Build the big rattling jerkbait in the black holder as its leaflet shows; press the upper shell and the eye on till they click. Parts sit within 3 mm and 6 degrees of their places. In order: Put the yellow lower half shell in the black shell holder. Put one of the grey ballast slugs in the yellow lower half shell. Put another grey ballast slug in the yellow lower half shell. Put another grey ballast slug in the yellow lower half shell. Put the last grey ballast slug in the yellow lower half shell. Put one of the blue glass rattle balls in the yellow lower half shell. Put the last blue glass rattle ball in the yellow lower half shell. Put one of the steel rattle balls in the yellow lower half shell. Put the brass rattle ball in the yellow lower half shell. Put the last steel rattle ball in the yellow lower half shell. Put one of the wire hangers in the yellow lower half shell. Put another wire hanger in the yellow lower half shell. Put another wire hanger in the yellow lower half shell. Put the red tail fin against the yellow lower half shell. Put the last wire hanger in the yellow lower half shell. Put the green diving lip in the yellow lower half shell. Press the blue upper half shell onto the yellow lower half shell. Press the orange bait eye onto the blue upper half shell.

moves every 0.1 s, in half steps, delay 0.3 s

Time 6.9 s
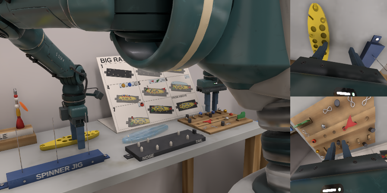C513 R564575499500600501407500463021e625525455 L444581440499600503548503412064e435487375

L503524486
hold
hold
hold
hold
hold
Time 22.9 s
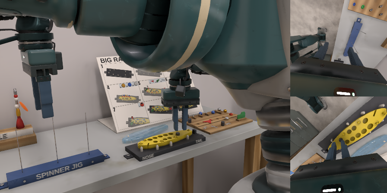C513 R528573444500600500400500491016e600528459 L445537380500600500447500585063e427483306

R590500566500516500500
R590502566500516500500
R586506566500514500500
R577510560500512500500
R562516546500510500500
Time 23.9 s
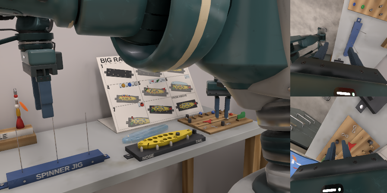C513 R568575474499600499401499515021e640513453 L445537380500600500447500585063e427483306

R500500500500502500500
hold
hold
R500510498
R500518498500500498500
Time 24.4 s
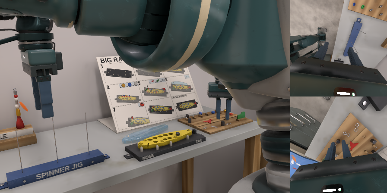C513 R569576474499600499401499515021e640513452 L445537380500600500447500585063e427483306

R500520498
R500518500
hold
hold
R500500500
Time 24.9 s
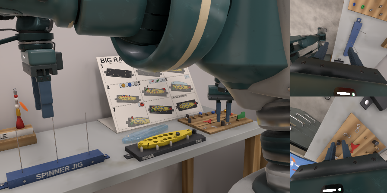C513 R569579474500600499401500516021e640514452 L445537380500600500447500585063e427483306

R500500500500500500488
hold
hold
hold
hold
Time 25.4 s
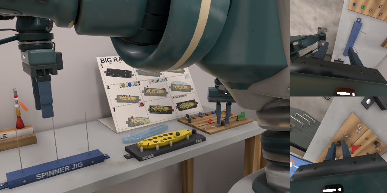C513 R569580474500600499401500516015e640514452 L445537380500600500447500585063e427483306

R500500500500500500497
R500500500500500500497
R500500500500500500505
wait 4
R500484500
R495468495
R475456482500502500500
R452454465
R429466450500502500500
R417482439500504500500
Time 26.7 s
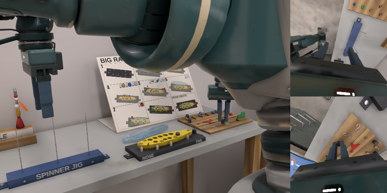C513 R569577474500600500401500516012e640513452 L445537380500600500447500585063e427483306

R412494434500504500500
R408498431500504500500
R408500431500504500500
R408500431500504502500
R408500431498504502500
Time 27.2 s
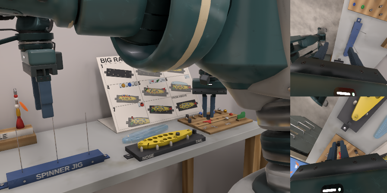C513 R551569461500600500402500519012e625520458 L445537380500600500447500585063e427483306

R410502434500504502500e396518496
R417506437e403504496
R428510444500502500500e416504490
R447514460
R468516477500502502500
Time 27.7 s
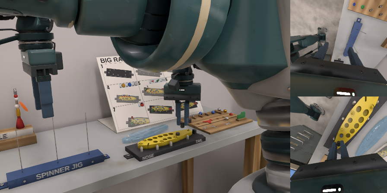C513 R526570443500600499403501522012e597528460 L445537380500600500447500585063e427483306

R488510489
R497504497
R500500500500500500500
hold
R500500500
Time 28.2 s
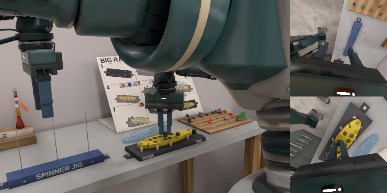C513 R514573434500600499403500524012e583529457 L445537380500600500447500585063e427483306

R500506500
R500510500
R500512500
R500512500
R500512500
R500510500
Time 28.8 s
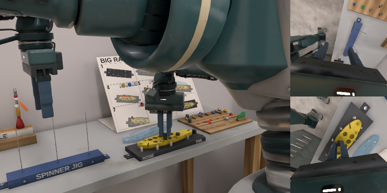C513 R513574434500600499403500524012e583530457 L445537380500600500447500585063e427483306

R500506500
hold
hold
R500500500500500498514
R500500500500500498504
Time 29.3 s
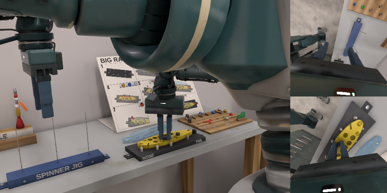C513 R513577434500600499403500524012e584530457 L445537380500600500447500585063e427483306

R500498500
R500490500
R501482504
R510478521500506500500
R522480541500514500505
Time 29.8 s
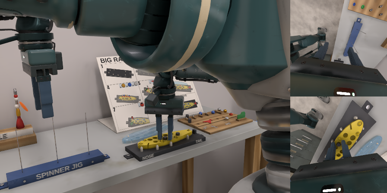C513 R513577434501600499403501524016e583530457 L445537380500600500447500585063e427483306

R533486564500522500500
R540494580500528500500
R544498589500530500500
R548500592500530500500
R548500590500530500500
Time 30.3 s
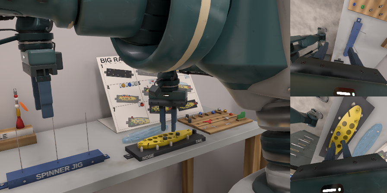C513 R518572442501600499406501533021e589527459 L445537380500600500447500585063e427483306

R548500590500530500500
R548502592500530500500
R546504590502530500500
R540510580502528500500
R535514567500522500500
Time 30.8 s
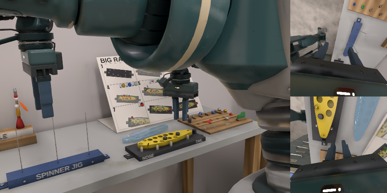C513 R530572466500600499418501558021e604523462 L445537380500600500447500585063e427483306

R525518546500516498500
R511518523
R504514509
hold
R500500500500502500500
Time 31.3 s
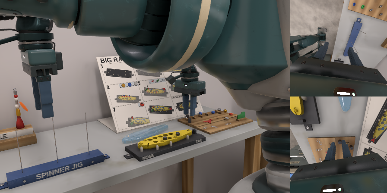C513 R541574485500600499434501575021e611521462 L445537380500600500447500585063e427483306

Re501508496
hold
hold
hold
hold
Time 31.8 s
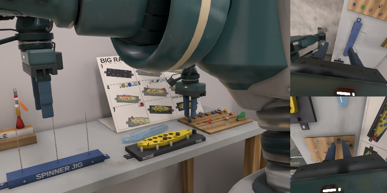C513 R541576486500600499435501576021e611522461 L445537380500600500447500585063e427483306

hold
R498500498
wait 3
R500508500
R500516500500498500500
R500520500
R500516500
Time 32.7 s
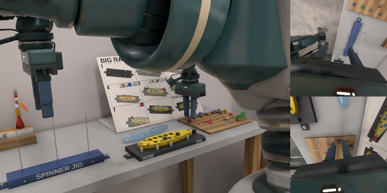C513 R541576486500600499435501576021e611522461 L445537380500600500447500585063e427483306

hold
R500504500
R500502500500500500489
hold
hold
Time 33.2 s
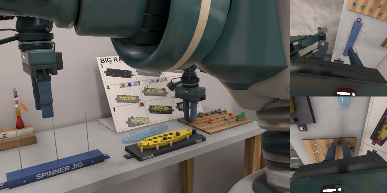C513 R541580486500600499434501575021e611523461 L445537380500600500447500585063e427483306

R500500500500500500496
hold
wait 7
R500484500
R498468498
R489454483
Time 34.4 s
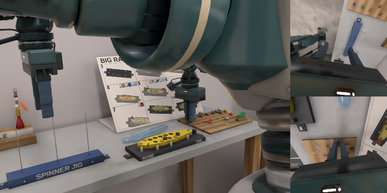C513 R541580485500600499434501575011e611523461 L445537380500600500447500585063e427483306

R475450462500502500500
R459460436500504502500
R448478417500504500500
R444492408500504500500
R443498404500504500500
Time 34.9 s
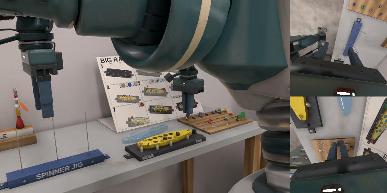C513 R537570480500600499435500576011e610521462 L445537380500600500447500585063e427483306

R441500402500504500500
R441500403500504500500
R441500403500504500500e430506491
R443502404500504502500e427502488
R445506413500504502500
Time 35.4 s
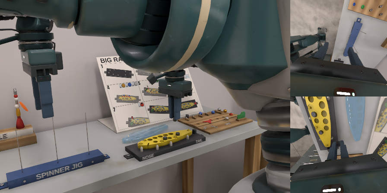C513 R522569455500600500438500578011e597526461 L445537380500600500447500585063e427483306

R452510420e435506480
R467514444500502500500e453492490
R480516467e475494495
R491512486e491500496
hold
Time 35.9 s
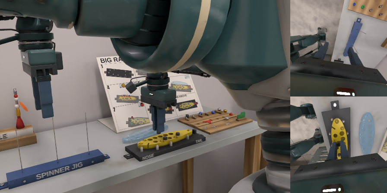C513 R508570432500600500440500580011e578528457 L444537380500600500447500585063e427483306

hold
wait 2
R500506500
R500514500498502500500
R500516500
R500516500
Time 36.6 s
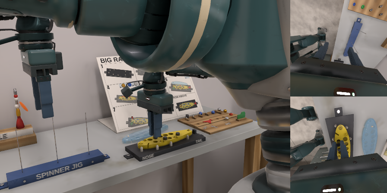C513 R506573430500600500441500581011e575527456 L445537380500600500447500585063e427483306

R500512500
R500510500
R500506500
hold
hold
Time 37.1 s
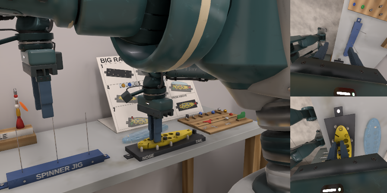C513 R506576430501600499441501581011e575528455 L445537380500600500447500585063e427483306

R500500500500500500515
R500500500500500500504
R500498500
R500488502
R503478507
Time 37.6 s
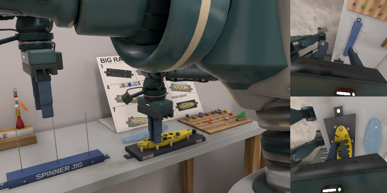C513 R506577430501600499441501581016e575529455 L445537380500600500447500585063e427483306

R513478527
R526482551500502500506
R537488575
R544494589500502500500
R547498596500504500500
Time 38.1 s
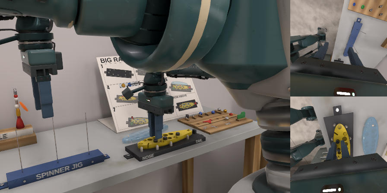C513 R507574432500600499441501581015e576527457 L444537380500600500447500585063e427483306

R548500600500504500500
R548500600500504498500
R548500598
R548500598500504500500
R550500599
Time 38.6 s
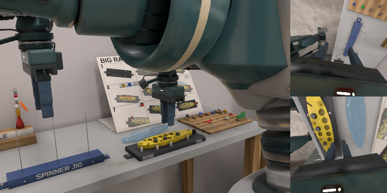C513 R519572455500600499444501583021e593522463 L445537380500600500447500585063e427483306

R549502596500504500500
R547504596
R542508589502504500500
R539512578
R528518553
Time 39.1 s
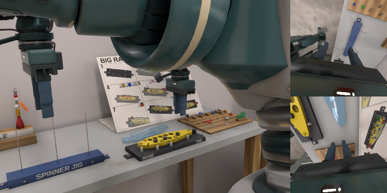C513 R532572481500600499447501585021e605516464 L445537380500600500447500585063e427483306

R516520530500500498500
R506514511
hold
R500500500
R500500500
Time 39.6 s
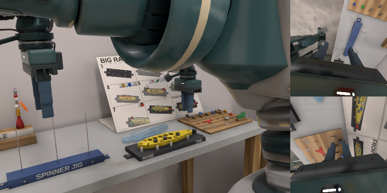C513 R541575498500600499448501585021e607515465 L445537380500600500447500585063e427483306

R500502500
R498510500
R498518500500502502500
R498520500
R500516500
hold
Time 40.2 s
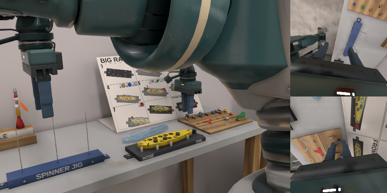C513 R541577499500600499448501585021e607516465 L445537380500600500447500585063e427483306

R500502500
R500500500500500500488
hold
hold
R500500500500500500496
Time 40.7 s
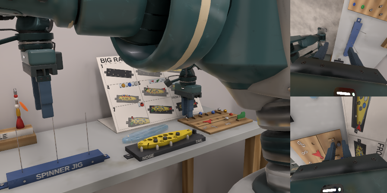C513 R541580499499600499449500586021e606517464 L445537380500600500447500585063e427483306

hold
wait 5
R500484500
R499468496
R492450480
R484446458
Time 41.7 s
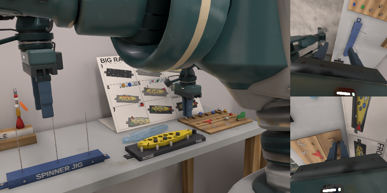C513 R541580498499600499449501586012e606517464 L445537380500600500447500585063e427483306

R475456433
R468476411
R463492398
R461498394
R460500391e469526493
